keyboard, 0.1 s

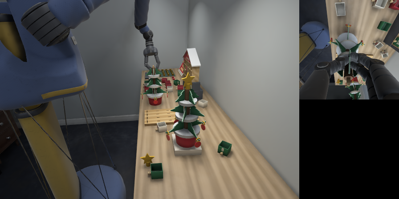R 6 346 1252, 9 93 -35, 99 -7 7, 0, tips 0 -10 177, 15 11 178, -15 10 178. Base. Camera 611, -3 43 90, 100 6 0

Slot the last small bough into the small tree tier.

> r1 thumb 0 -3 1 index 0 3 1 middle 0 3 1
